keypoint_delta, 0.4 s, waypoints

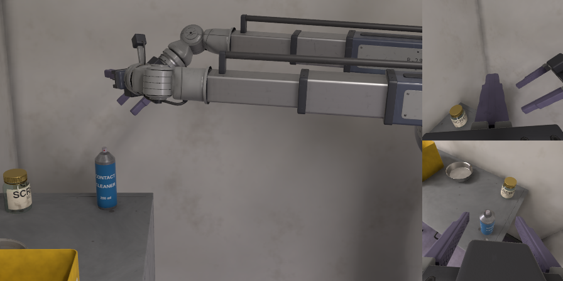R -201 532 1589, -68 63 -38, -48 0 88, 80. L -229 421 1487, -54 16 83, 84 0 54, 0. Camera 796, 0 37 93, 100 -1 0

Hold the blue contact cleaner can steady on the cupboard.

R500598500 L500598500500500501500500501
